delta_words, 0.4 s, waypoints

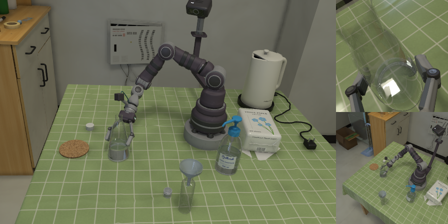R -113 614 844, -25 56 -79, -95 0 30, 62. Camera 680, 4 50 86, 100 -9 0

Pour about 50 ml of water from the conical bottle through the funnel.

R right 5 up 46 near 13 ccw 2 tipleft 2 close 9
